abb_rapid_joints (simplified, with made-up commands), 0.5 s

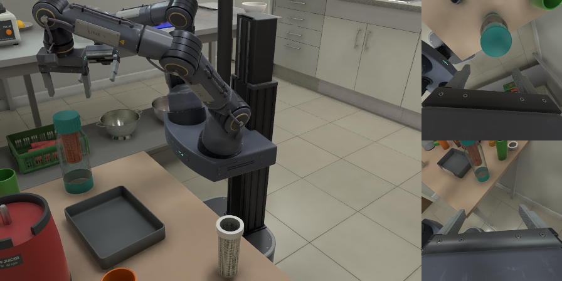R joints 103 -53 62 118 78 94 78, 408 -120 227, 42 62 -67, 77 -63 -11, 110. L joints 6 39 48 51 -34 106 -87, 528 138 286, -5 -21 -98, 90 -43 5, 87. Torso joints 406. Base. Camera 629 1156 659, -41 -78 -48, -89 46 1
T_ROB_R: MoveAbsJ [103.0,-53.1,61.9,118.1,78.1,93.5,77.7], v10, fine, tool0;
T_ROB_R: g_MoveTo 110.0;
T_ROB_L: MoveAbsJ [5.9,38.8,48.0,51.2,-33.7,105.6,-86.7], v10, fine, tool0;
T_ROB_L: g_MoveTo 87.0;
Set_torso [405.8];
Set_base [0.0,0.0,0.0];

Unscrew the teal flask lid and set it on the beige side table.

T_ROB_R: MoveAbsJ [114.8,-52.3,87.7,108.3,94.1,92.7,68.0], v300, fine, tool0;
T_ROB_L: MoveAbsJ [3.8,43.2,52.1,46.9,-48.1,110.3,-138.5], v60, fine, tool0;
Set_base [0.0,-0.1,0.0];
